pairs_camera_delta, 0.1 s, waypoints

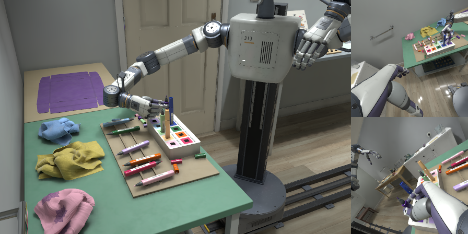R -44 -50 1287, 89 1 45, 39 45 -80, 4, tips 15 32 125, 16 59 126, 7 44 68, -10 41 60, -21 40 54. L 434 -192 1035, 0 78 63, 79 -38 47, 96, tips 15 12 123, 21 -106 124, 4 -106 125, -13 -107 122, -28 -104 102. Base. Camera 1456, 0 -89 -45

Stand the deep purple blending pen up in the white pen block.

R: position x=+0 y=+3 z=+1 rotation rx=+0.0 ry=-0.1 rz=+0.1 grip=-4 thumb thumb_x=+0 thumb_y=+5 thumb_z=-1 index index_x=+1 index_y=-6 index_z=-2 middle middle_x=+0 middle_y=+0 middle_z=-1 ring ring_x=+0 ring_y=+0 ring_z=+0 little little_x=+1 little_y=+0 little_z=+0 | L: position x=+0 y=+0 z=+0 rotation rx=+0.0 ry=-0.2 rz=-0.2 | base forward=+0 left=+0 turn_left=+0.0
